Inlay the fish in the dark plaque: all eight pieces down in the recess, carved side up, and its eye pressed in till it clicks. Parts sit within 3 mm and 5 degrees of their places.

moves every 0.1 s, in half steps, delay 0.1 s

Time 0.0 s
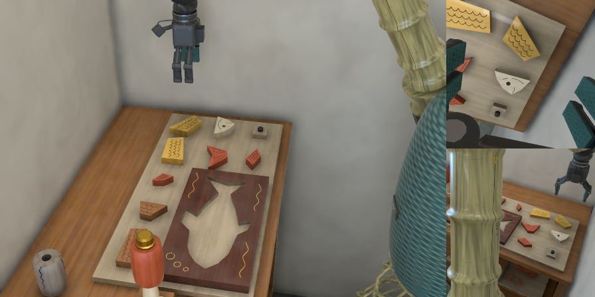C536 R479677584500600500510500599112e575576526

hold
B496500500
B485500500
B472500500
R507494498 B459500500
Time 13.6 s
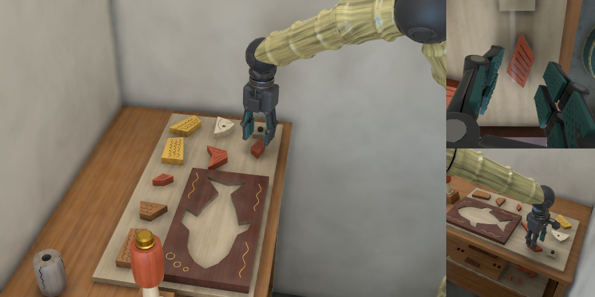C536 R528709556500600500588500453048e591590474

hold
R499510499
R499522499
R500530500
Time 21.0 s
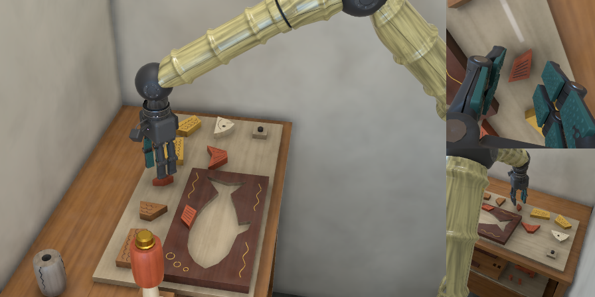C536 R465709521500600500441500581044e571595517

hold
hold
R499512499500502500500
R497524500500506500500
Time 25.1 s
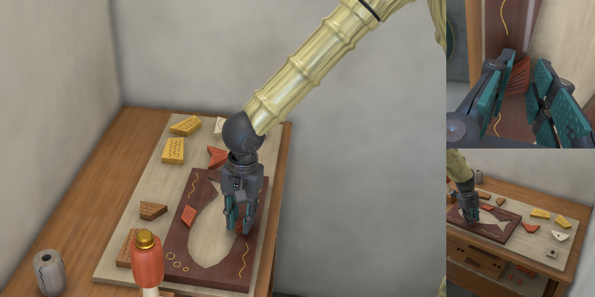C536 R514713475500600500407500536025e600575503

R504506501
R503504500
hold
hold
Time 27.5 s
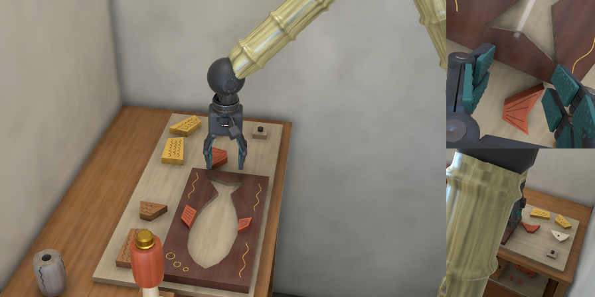C536 R504708531500600500400500499066e598578550

R486504578501486501500
R490508551503490500500
R495512531503494500500
R496508513
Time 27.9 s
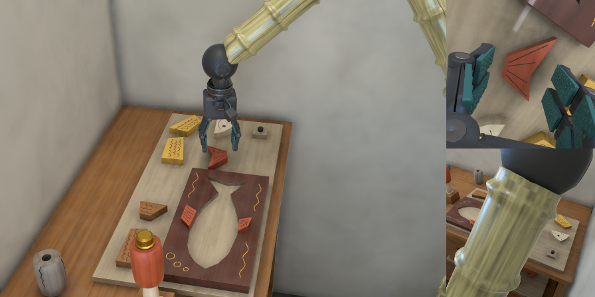C536 R501709546500600500400500490066e598581560

R500502503
hold
hold
R500510497
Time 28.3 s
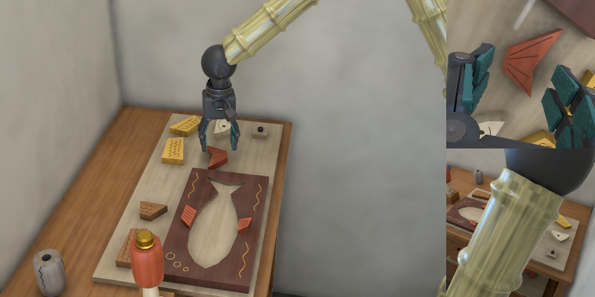C536 R501710547500600500401500490066e598581560

R500522497
R500528497
R500526500
R501520499
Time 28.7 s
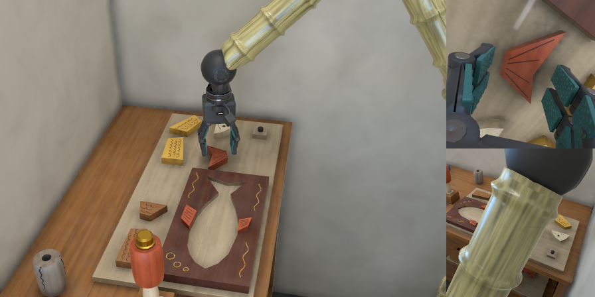C536 R501715547500600500401500490066e595583559

R501514499500500500470
hold
hold
hold
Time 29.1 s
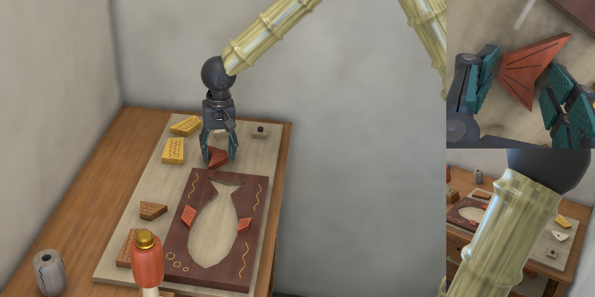C536 R501717547500600500401500490046e594584559

hold
hold
R500496500
R501476499
R503454497500504500500
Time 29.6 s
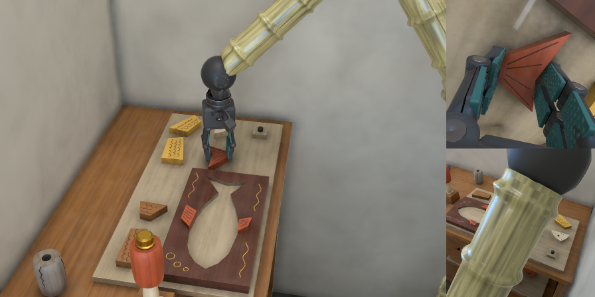C536 R501714547500600500400500490046e595583559

R503440489500516500500
R505442477500532500500
R506464462500554500500
R507486449500572500500
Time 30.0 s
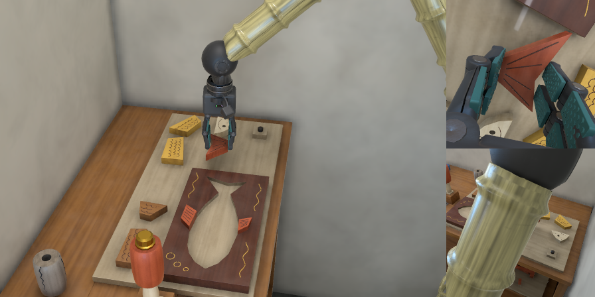C536 R502705541500600500402500521046e600577551

R509498439500586500500
R510500438500592500500
R511500436500592500500e500490373
R511498436497592500500e504496371
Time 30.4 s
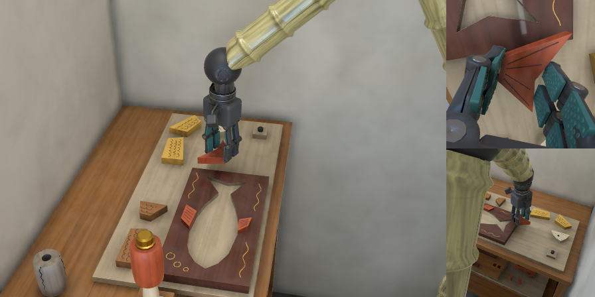C536 R504705528500600501438499579046e599574524

R511498436497594500500e506502373
R511500439500592500500e509508378
R510500443500582500500e509514392
R507504452500570500500
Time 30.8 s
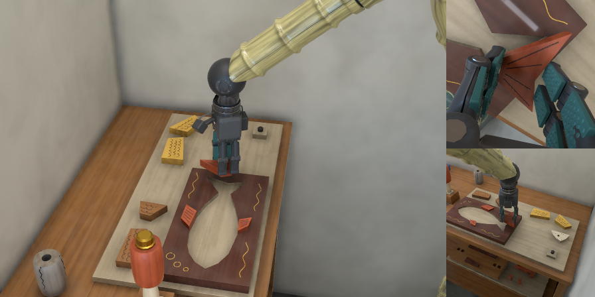C536 R506705515500600500499500600046e601575498

R506516467500548500500
R504530482500530500500
R501522493
R500508497
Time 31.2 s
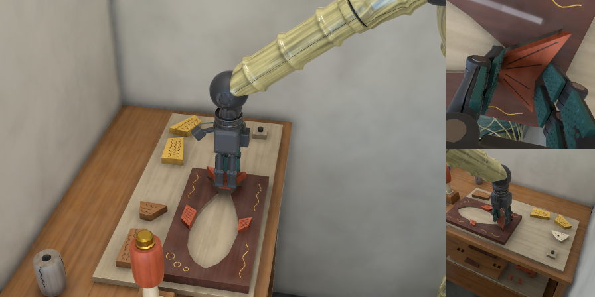C536 R506709511500600501519499598046e600579488

hold
R501498501500500500500
hold
hold
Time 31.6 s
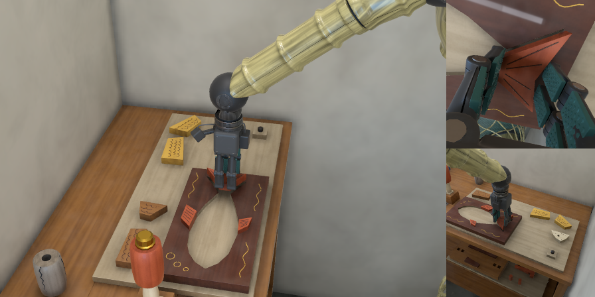C536 R506709511500600500519500598046e600578488

R500504500
R499508499
R500510500
R500506500
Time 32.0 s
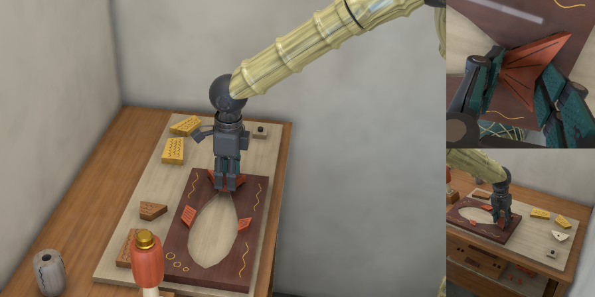C536 R506711511500600501519499598046e599579488

R500506500
R500508500
R500508500
R500510500
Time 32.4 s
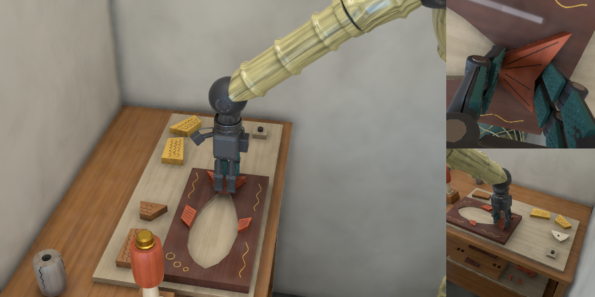C536 R506712511500600501519499598046e598580488

R501512501
R501514501
hold
R500500500500500500500
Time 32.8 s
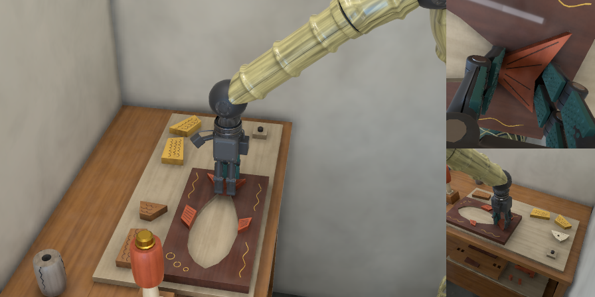C536 R506714511500600500519500598046e597580489

hold
hold
R501500501501500501510
R501500501501500501508
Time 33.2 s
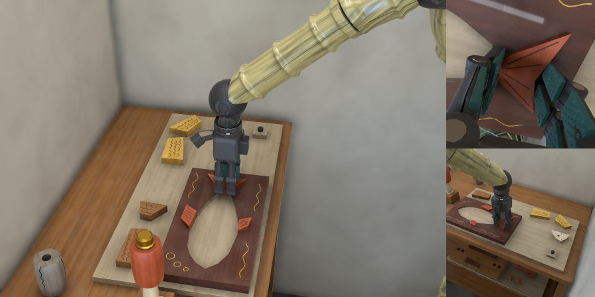C536 R506714512500600500519500598050e597580489

hold
hold
R500490497
R500470497
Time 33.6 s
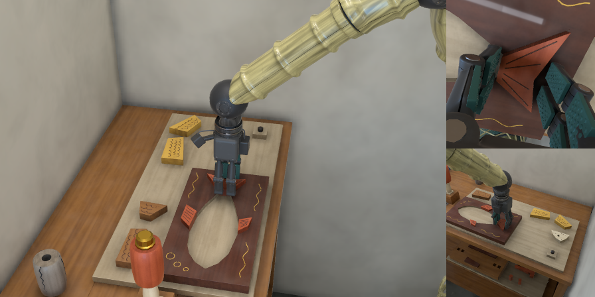C536 R506713512500600500519500598054e597580489

R502460510500506500519
R501466531500518500500
R498482557499536499500
R496498585499552499500e479510502
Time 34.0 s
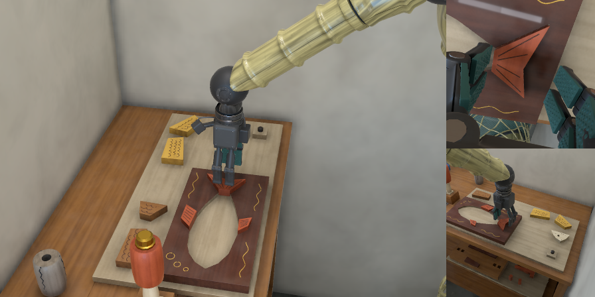C536 R506706518500600500533500595073e600578490

R498504606500564500500
R498506617500572500500
R498504623500576500500
R497502625501576501500
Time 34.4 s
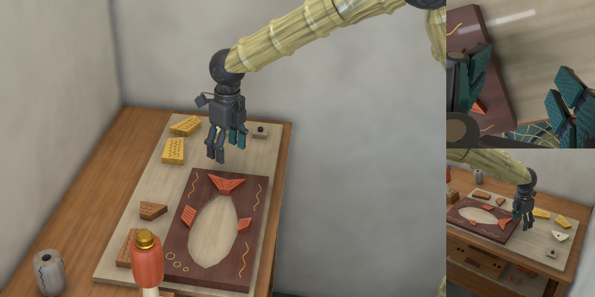C536 R506708546500600499580501559073e592582493

R497500622503574500500
R500500622501574499500e447536518
R498500615500570500500e450538521
R498502600501562501500
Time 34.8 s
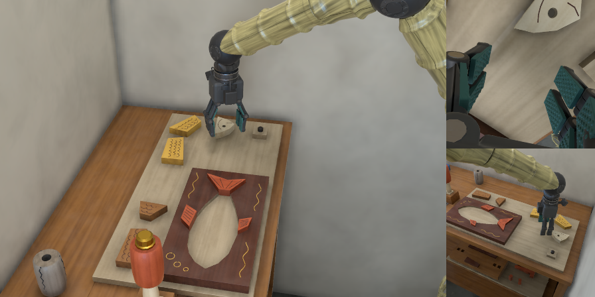C536 R505708569500600499599500515073e581589498

R499506576503546500500
R500514550503530500500
R499516527501516501500
hold
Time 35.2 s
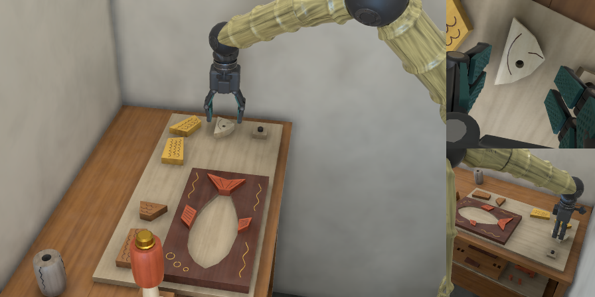C536 R505710582500600500599500489073e575594502

hold
hold
hold
R503510500500502500500
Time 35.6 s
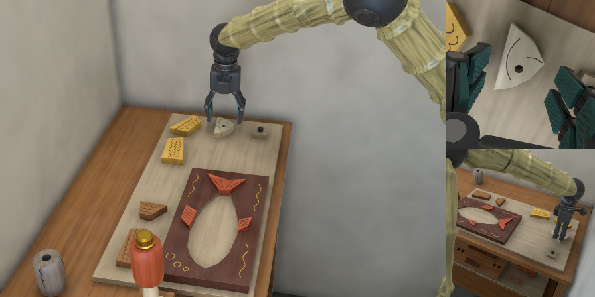C536 R505710582499600500599501489073e575594502

R503520500
R501528499
R500526500
R500520500
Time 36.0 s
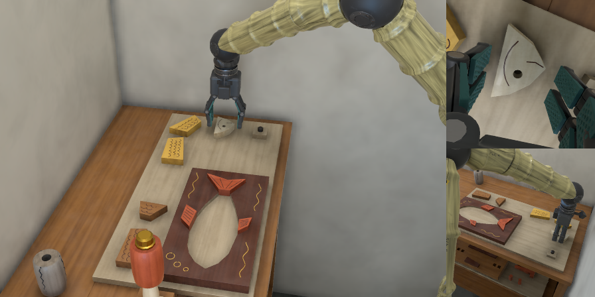C536 R505716582500600500599500488073e573596503

R501512499500500500470
R501506499
hold
hold
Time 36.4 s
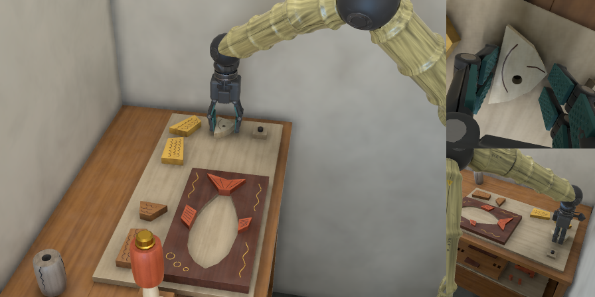C536 R505718582500600500599500488052e572596504

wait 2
R501494499
R501476499
R500454497500498500500
R500446486500486500500
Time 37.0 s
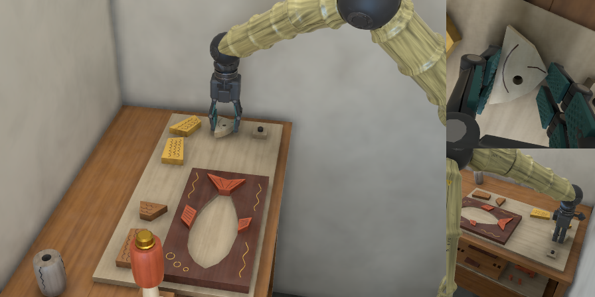C536 R505714582500600500599500488052e574594503

R498452470501470499500e528476482
R496468446501448499500e532472484
R493482427500430500500e539466494
R494490419500418500500
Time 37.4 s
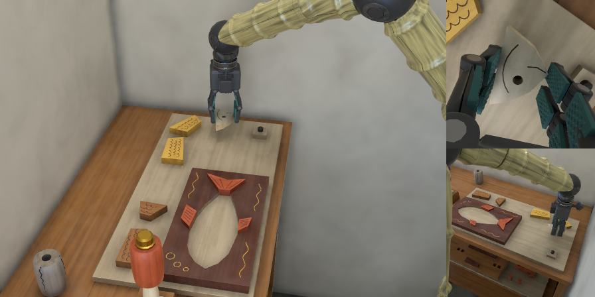C536 R504706571500600500597500525052e582588500

R493492415500414500500
R492496410499412499500
R492498410499410499500
R491498411500410500500
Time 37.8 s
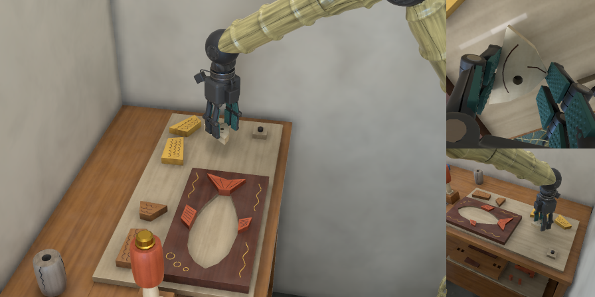C536 R502705552500600501560499580052e590581503

R491498411499412501500e526480519
R492498410497412500500
R493500412499410499500
R491500414500410500500
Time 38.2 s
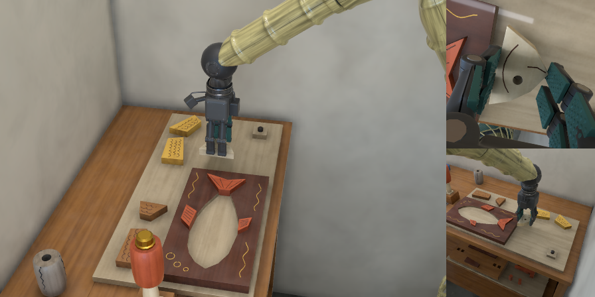C536 R501705535500600500505500600052e595577507

R491498411500412500500
R492498410499412501500
R494498411497412500500
R493500412499410499500e491504530
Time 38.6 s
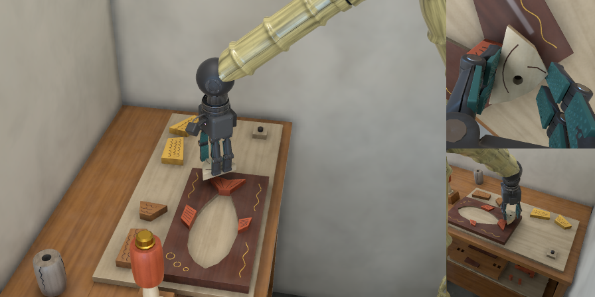C536 R499705515500600501440499580052e596576514

R491500411500410500500
R492500410500412500500
R493498412497412500500
R493500412497410500500
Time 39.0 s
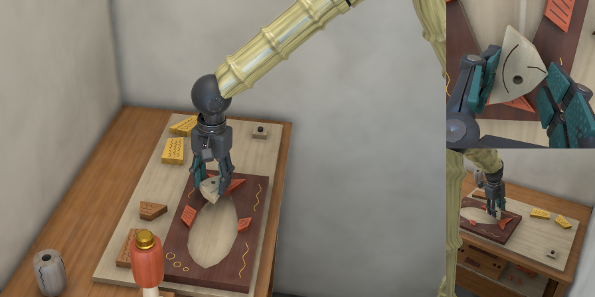C536 R497705496500600501403500525052e592578519

R493500412500412500500
R492500410500412500500
R492500410497410500500e463528512
R491502414497410500500e459532508
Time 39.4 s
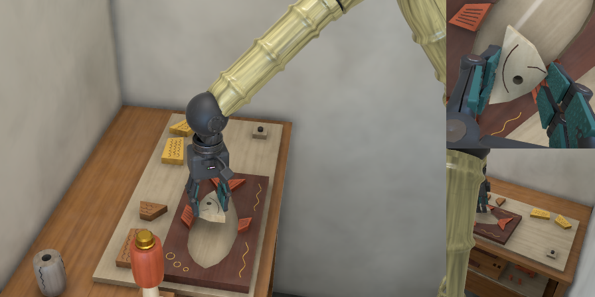C536 R495705474500600500413500450052e584584523

R491504414500414500500e458534507
R494510422500422500500e458536501
R496516435499434501500
R498518453497454500500
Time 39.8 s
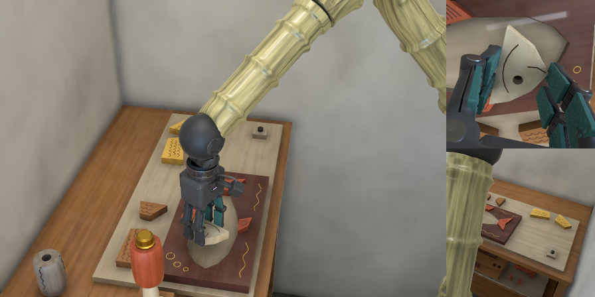C536 R493706459500600501451501413052e576591522

R498516473499474499500
R500512489500488500500
hold
hold
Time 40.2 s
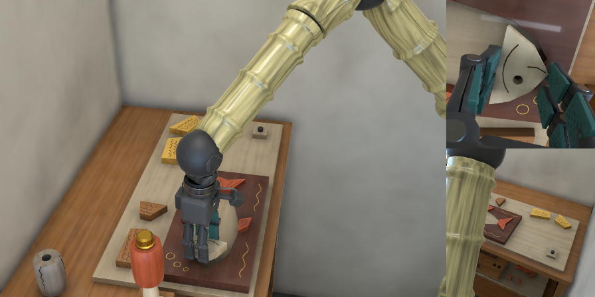C536 R493710454500600500468500405052e573594522

hold
R503506500
R504510498
R504508498
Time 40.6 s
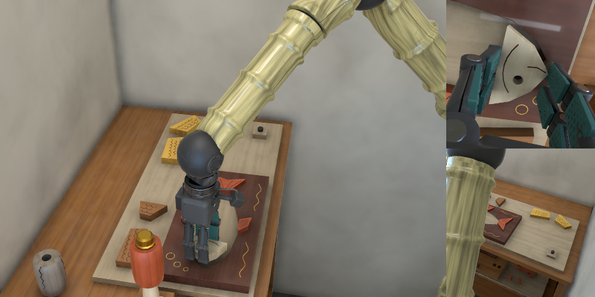C536 R493711454500600500468500405052e573594522

R503506500
R501506501
R500508500500498500500
R498508496500496500500
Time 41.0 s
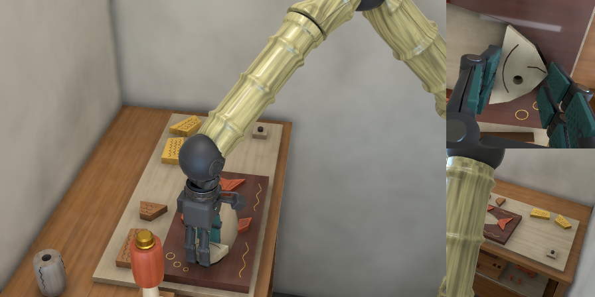C536 R493712454500600500468500405052e572594521

R500508492500496500500
R501508493500496500500
R501508496
hold
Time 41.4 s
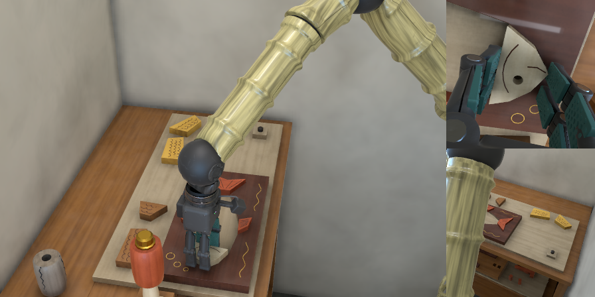C536 R493714453500600500471500404052e571595521

R500500497
hold
hold
R501500499499498501510
R501500499499498501508
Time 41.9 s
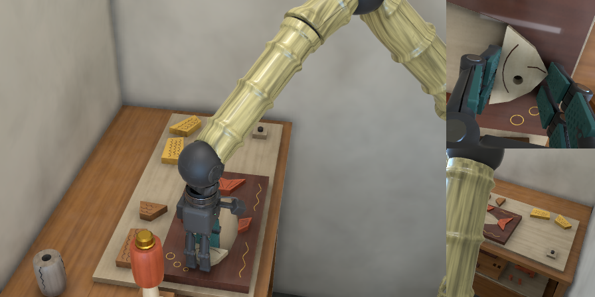C536 R493714453500600500471500404056e571595521

R500500497
hold
R500488500
R501470501
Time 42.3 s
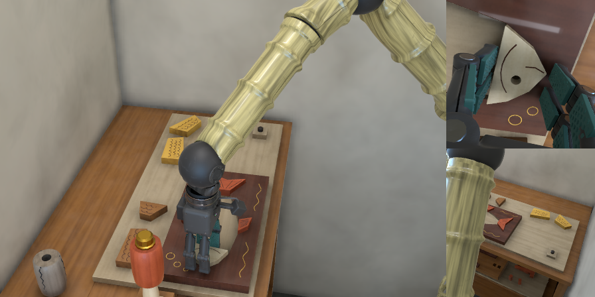C536 R493714452500600500472500404061e571595521

R494460503500508500508
R482466505500522500500
R462482511500540500500
R442498517500560500500
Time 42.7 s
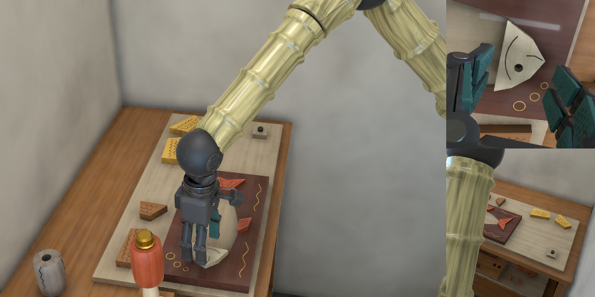C536 R489707454500600500456500410068e573593520

R430506521500574500500
R421506521500584500500
R418502524500586500500
R418500524500586500500
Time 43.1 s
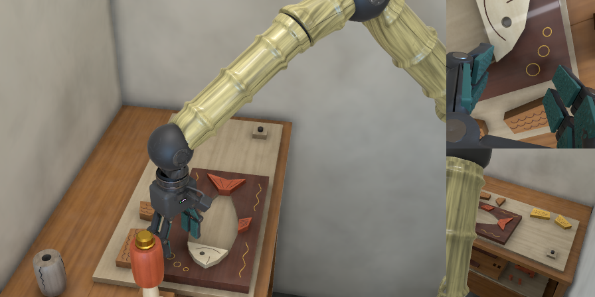C536 R472708459500600500413500451068e568599510

R424500524500582500500
R434500520501572501500
R449504515500554503500
R466512509500536503500
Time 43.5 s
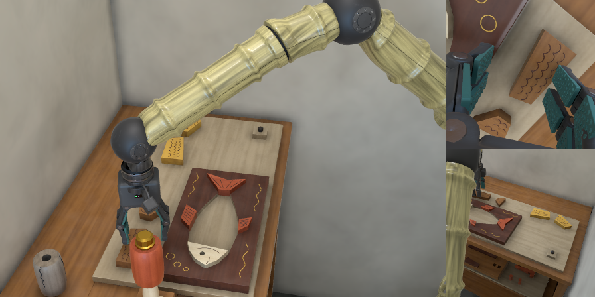C536 R458708463501600500400501503068e563607502

R483516506501518501500
R493508502501506501500
hold
hold
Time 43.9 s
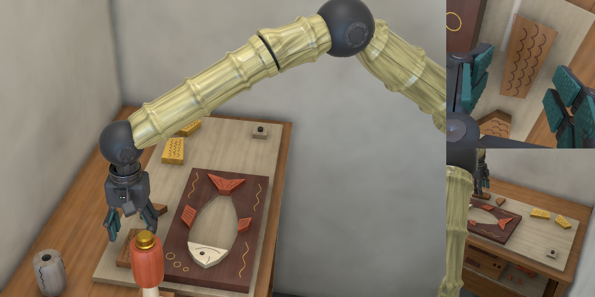C536 R455710464500600500401500512068e561609500

R503500500500500500500
R500506500
R497516503
R497524503500502500500
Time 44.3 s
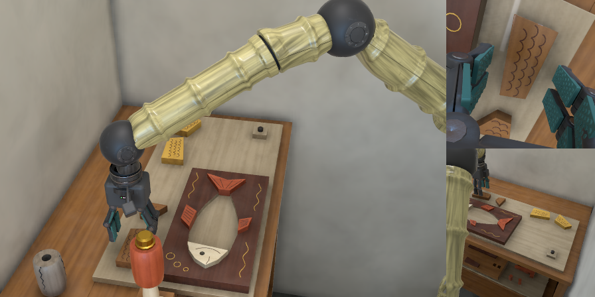C536 R455712464500600500401500512068e561610500

R499528501
R501524499
R501516499
R501508499500500500470
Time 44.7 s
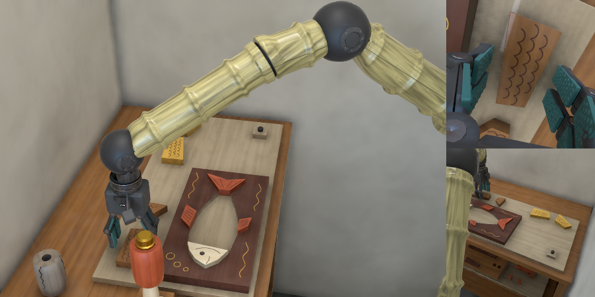C536 R455717464500600500401500513068e560612500

R500504500
hold
hold
hold
